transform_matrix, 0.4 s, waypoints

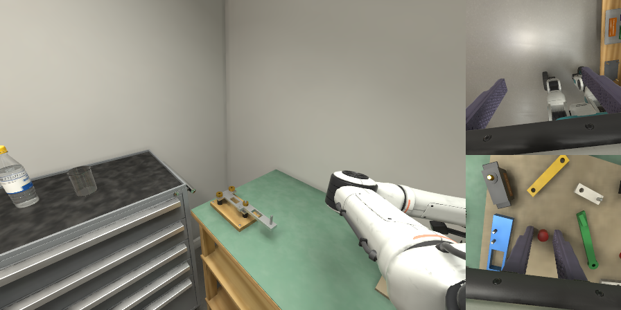R 13 -664 22, 0 0 -100, 10 -99 0, 34. L 409 163 319, 0 0 -100, 0 -100 0, 128. Base. Head -40 25. Camera 141 -59 560, 70 -58 -42, -64 -77 0
right matrix: 0.995 0.101 -0.002 0.013 0.101 -0.995 0.002 -0.664 -0.002 -0.002 -1.000 0.022; gripper: 0.034
left matrix: 1.000 0.001 0.000 0.409 0.001 -1.000 0.000 0.163 0.000 0.000 -1.000 0.319; gripper: 0.128
base: 0.000 0.000 0.000
head: -0.696 0.437

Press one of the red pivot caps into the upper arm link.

right matrix: 0.995 0.100 -0.003 0.013 0.100 -0.995 0.002 -0.664 -0.003 -0.002 -1.000 0.021; gripper: 0.000
left matrix: 1.000 0.002 0.000 0.409 0.002 -1.000 0.000 0.163 0.000 0.000 -1.000 0.319
